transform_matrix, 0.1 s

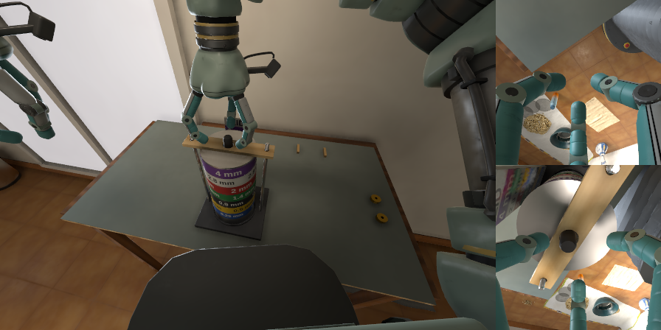R 396 26 315, -7 2 -100, -96 26 7, 66, tips 0 -41 142, 35 20 143, -36 21 143. L 356 318 372, 0 0 -100, -32 -95 0, 31, tips 0 24 147, 20 -12 147, -20 -11 147. Base. Head -3 47. Camera 105 -2 537, 68 -4 -73, -6 -100 0
right matrix: -0.261 -0.963 -0.069 0.396 -0.965 0.260 0.024 0.026 -0.005 0.073 -0.997 0.315; gripper: 0.066; thumb: 0.000 -0.041 0.142; index: 0.035 0.020 0.143; middle: -0.036 0.021 0.143
left matrix: 0.946 -0.323 -0.003 0.356 -0.323 -0.946 0.000 0.318 -0.002 0.001 -1.000 0.372; gripper: 0.031; thumb: 0.000 0.024 0.147; index: 0.020 -0.012 0.147; middle: -0.020 -0.011 0.147
base: 0.000 0.000 0.000
head: -0.056 0.816

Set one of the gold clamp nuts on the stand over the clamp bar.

right matrix: -0.261 -0.963 -0.070 0.397 -0.965 0.260 0.022 0.027 -0.003 0.073 -0.997 0.321; gripper: 0.065
left matrix: 0.946 -0.323 -0.003 0.356 -0.323 -0.946 0.000 0.318 -0.003 0.001 -1.000 0.372; index: 0.021 -0.012 0.147; middle: -0.021 -0.011 0.147
